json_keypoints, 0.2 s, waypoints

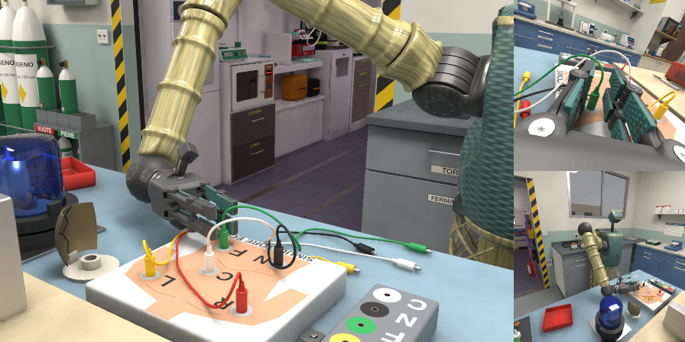R 742 -337 82, 34 94 2, 94 -34 1, 22. Base. Camera 1273 105 360, -78 -55 -29, -58 82 0
{"arm": {"points": [701.9, -450.4, 80.1, 722.2, -330.3, 82.1, 762.2, -344.6, 82.3]}, "base": [0.0, 0.0, 0.000]}

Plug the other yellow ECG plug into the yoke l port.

{"arm": {"points": [697.9, -457.7, 117.2, 717.9, -338.6, 101.0, 757.9, -352.9, 101.1]}, "base": [0.0, 0.0, 0.001]}
